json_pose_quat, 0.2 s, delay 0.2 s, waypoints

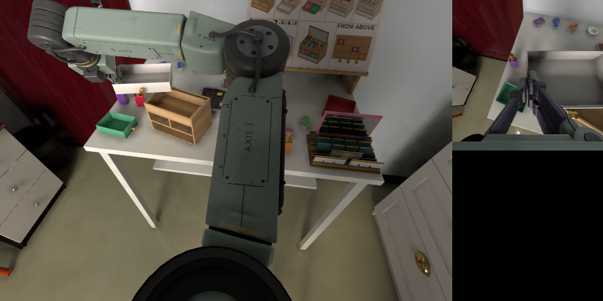R 844 216 184, 62 -3 -79, -6 -100 -1, 2. Base. Camera 232 -12 543, 63 -10 -77, -16 -99 0
{"arm": {"position": [0.844, 0.216, 0.184], "rotation": [0.007, 0.944, -0.028, 0.327], "gripper": 0.002}, "base": [0.000, 0.000, 0.000]}

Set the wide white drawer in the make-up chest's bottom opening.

{"arm": {"position": [0.781, 0.206, 0.184], "rotation": [0.065, 0.929, -0.175, 0.319], "gripper": 0.000}, "base": [0.001, 0.000, 0.000]}
